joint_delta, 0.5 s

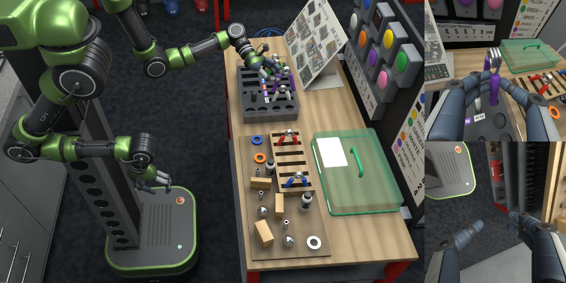R joints 3 -50 138 0 -108 0, 170 -225 957, 35 -2 -94, 94 -4 35, 40, tips 0 -29 145, 12 28 146, -12 28 146. L joints 16 6 95 68 -86 39, 639 198 1058, 79 -32 -53, -33 -94 8, 10, tips 0 14 144, 12 -14 146, -12 -14 146. Torso joints 768. Base. Camera 390 -930 2077, -2 63 -78, 100 -4 -6

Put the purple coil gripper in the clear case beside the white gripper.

R501500500499500499501t500500500i500500500m500500500 L594545378516444401490t500482492i500516493m500516493 B500500500
